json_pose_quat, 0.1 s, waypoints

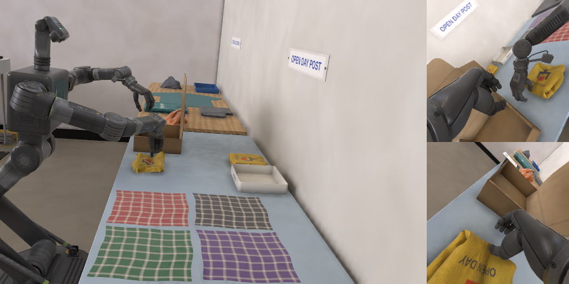R 481 209 33, 1 4 -100, -1 100 4, 41, tips 15 19 124, 21 75 125, 4 75 125, -13 75 122, -27 77 110. L 423 286 242, 22 -13 -97, -84 47 -26, 30, tips 15 -24 124, 21 -69 125, 4 -69 125, -13 -70 122, -27 -72 110. Base. Camera 564 -1727 674, 11 95 -28, 99 -9 10
{"right": {"position": [0.481, 0.209, 0.033], "rotation": [0.003, -0.007, 1.000, 0.018], "gripper": 0.041, "thumb": [0.015, 0.019, 0.124], "index": [0.021, 0.075, 0.125], "middle": [0.004, 0.075, 0.125], "ring": [-0.013, 0.075, 0.122], "little": [-0.027, 0.077, 0.110]}, "left": {"position": [0.423, 0.286, 0.242], "rotation": [0.063, -0.501, 0.855, -0.115], "gripper": 0.030, "thumb": [0.015, -0.024, 0.124], "index": [0.021, -0.069, 0.125], "middle": [0.004, -0.069, 0.125], "ring": [-0.013, -0.070, 0.122], "little": [-0.027, -0.072, 0.110]}, "base": [0.000, 0.000, 0.000]}

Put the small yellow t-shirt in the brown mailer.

{"right": {"position": [0.480, 0.219, 0.049], "rotation": [0.003, -0.007, 1.000, 0.026], "thumb": [0.015, 0.018, 0.124], "index": [0.021, 0.076, 0.125]}, "left": {"rotation": [0.063, -0.498, 0.858, -0.115]}, "base": [0.000, 0.001, 0.000]}
